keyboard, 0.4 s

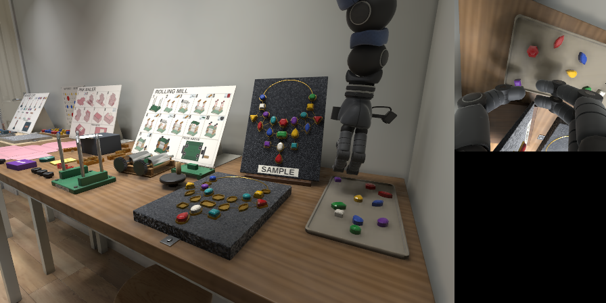R 287 183 572, -10 99 3, -32 -1 -95, 16, tips 0 -20 159, 15 19 160, -15 19 160. Base. Camera 228, 0 23 97, 100 1 0

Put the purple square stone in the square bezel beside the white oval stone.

> d13 f8 w19 q7 x1
